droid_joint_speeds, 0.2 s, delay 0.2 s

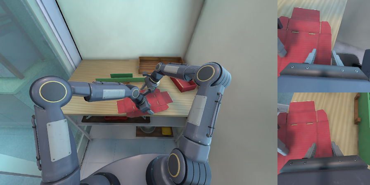R joints 18 44 19 78 -1 58 -96, 564 -173 20, 4 53 -85, 100 0 5, 52. L joints -19 53 27 94 -20 33 -37, 405 -180 19, -4 -52 -85, -100 0 4, 52. Torso joints 396. Base. Camera 49 -19 608, 65 -15 -74, -23 -97 0

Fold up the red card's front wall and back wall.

[-0.16, 0.20, -0.08, -0.49, -0.02, 0.48, 0.18, 0.55, -0.15, -0.24, -0.10, 0.35, -0.11, -0.33, 0.14, 0.55, 0.001, 0.000, 0.000, 0.00]
